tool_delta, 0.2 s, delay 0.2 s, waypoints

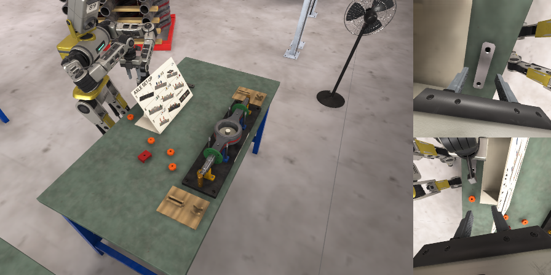R -400 817 1210, 0 100 0, 99 0 -12, 41. L -388 1056 1361, 0 100 0, -90 0 43, 60. Base. Camera 1933, 0 74 68, 100 -1 0

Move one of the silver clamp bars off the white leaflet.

R501501500499501500500 L499502521 B500500500
